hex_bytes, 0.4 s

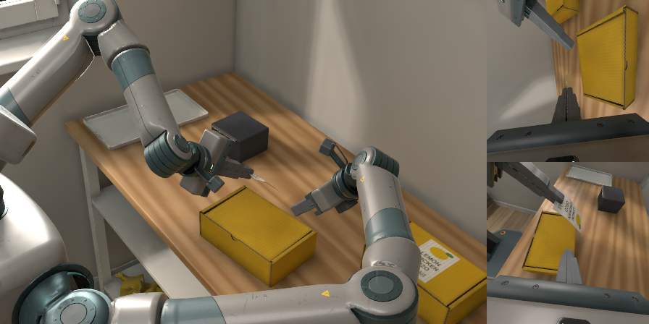R 148 902 1070, -46 77 46, 71 0 70, 0. L 30 846 1125, 58 57 57, -41 82 -40, 0. Base. Camera 1034, 2 59 81, 100 -3 0

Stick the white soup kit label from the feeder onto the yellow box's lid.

7FD7FE7FD800800800FF29568F07E4800800800FFF800800800
